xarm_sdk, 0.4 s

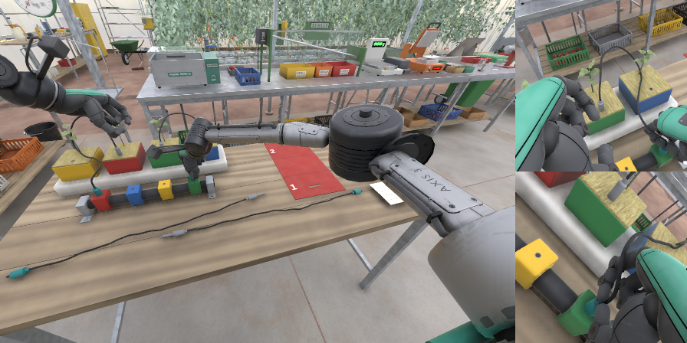R 631 34 937, 1 3 -100, 97 26 2, 0, tips 17 37 103, 22 54 104, 6 45 63, -10 42 56, -22 42 51. L 634 159 1115, -4 -50 -86, -99 10 -1, 17, tips 17 -24 106, 17 -69 108, 6 -43 74, -10 -40 66, -21 -39 59. Base. Head -16 35. Camera 116 -26 1351, 74 -23 -63, -28 -96 2
right.set_servo_cartesian([631.2, 34.1, 936.8, 178.9, -1.5, 105.0])
right.set_gripper_position(0)
right.move_thumb(16.8, 36.9, 102.6)
right.move_index(21.7, 53.5, 104.2)
right.move_middle(6.1, 45.0, 62.7)
right.move_ring(-10.4, 42.3, 55.9)
right.move_little(-21.8, 41.7, 51.2)
left.set_servo_cartesian([633.7, 159.3, 1114.7, -179.5, -30.2, -96.0])
left.set_gripper_position(152)
left.move_thumb(17.1, -24.3, 106.5)
left.move_index(16.9, -69.5, 107.6)
left.move_middle(6.3, -43.5, 74.4)
left.move_ring(-9.8, -40.1, 66.2)
left.move_little(-21.1, -38.9, 59.5)
base.move(0.0, 0.0, 0.0)
head.move(-16.2, 35.1)

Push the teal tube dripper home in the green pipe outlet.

right.set_servo_cartesian([630.4, 32.9, 926.7, 180.1, -1.1, 105.0])
right.move_thumb(19.8, 53.1, 96.5)
right.move_index(22.4, 39.7, 98.1)
right.move_middle(6.1, 44.7, 63.3)
right.move_ring(-10.6, 42.6, 55.7)
right.move_little(-21.4, 41.6, 51.2)
left.set_servo_cartesian([637.8, 160.5, 1112.2, -179.8, -30.3, -95.9])
left.move_thumb(16.8, -24.3, 106.3)
left.move_index(16.7, -69.2, 107.5)
left.move_middle(6.3, -43.7, 74.5)
left.move_ring(-9.9, -40.4, 65.5)
left.move_little(-20.8, -38.8, 59.5)
base.move(0.0, 0.2, 0.0)
